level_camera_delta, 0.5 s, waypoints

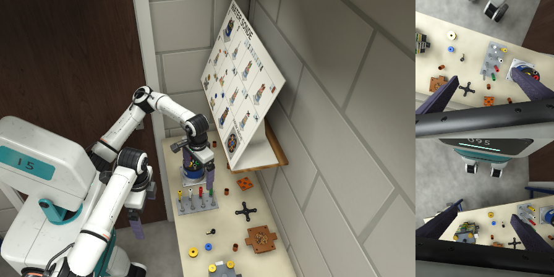R -186 892 534, 0 100 0, 12 0 99, 128. L -31 992 768, 0 100 0, -62 0 79, 128. Base. Camera 1254, 0 72 70, 100 -1 0

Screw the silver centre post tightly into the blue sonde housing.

R500500500 L500500500501499500500 B500500655
